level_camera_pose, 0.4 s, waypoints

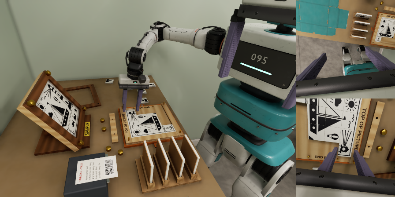R -60 486 678, -10 99 -2, -96 -10 -24, 53. L 220 154 313, 0 100 0, -52 0 86, 128. Base. Camera 1391, 2 53 85, 100 -5 0
R485622419490599498404490476053 L555538328500600500448500586128 B500500500

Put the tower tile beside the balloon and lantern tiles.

R493617437495600498404495473059
